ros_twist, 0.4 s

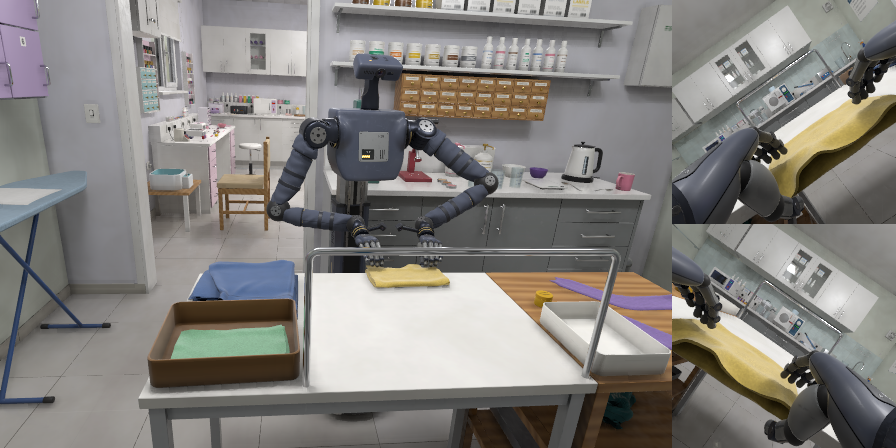R 391 -68 18, 62 3 -79, 79 -7 62, 62, tips 15 8 124, 21 85 126, 4 85 125, -13 86 122, -28 88 109. L 423 106 17, 57 -25 -78, -76 21 -62, 62, tips 15 -8 125, 21 -85 125, 4 -85 125, -13 -86 122, -28 -88 109. Base. Camera 1665 -623 614, -91 28 -31, 28 96 4

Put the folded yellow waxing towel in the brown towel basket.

right_twist: {linear: {x: 0.010, y: -0.001, z: -0.022}, angular: {x: -0.08, y: -0.50, z: 0.00}}
right_gripper: {position: 0.062}
right_thumb: {thumb_x: 0.000, thumb_y: 0.000, thumb_z: 0.000}
right_index: {index_x: 0.000, index_y: 0.000, index_z: 0.000}
right_middle: {middle_x: 0.000, middle_y: 0.000, middle_z: 0.000}
right_ring: {ring_x: 0.000, ring_y: 0.000, ring_z: 0.000}
right_little: {little_x: 0.000, little_y: 0.000, little_z: 0.000}
left_twist: {linear: {x: 0.010, y: -0.004, z: -0.021}, angular: {x: -0.09, y: -0.50, z: 0.00}}
left_gripper: {position: 0.062}
left_thumb: {thumb_x: 0.000, thumb_y: 0.000, thumb_z: 0.000}
left_index: {index_x: 0.000, index_y: 0.000, index_z: 0.000}
left_middle: {middle_x: 0.000, middle_y: 0.000, middle_z: 0.000}
left_ring: {ring_x: 0.000, ring_y: 0.000, ring_z: 0.000}
left_little: {little_x: 0.000, little_y: 0.000, little_z: 0.000}
cmd_vel: {linear: {x: 0.000, y: 0.000}, angular: {z: 0.000}}
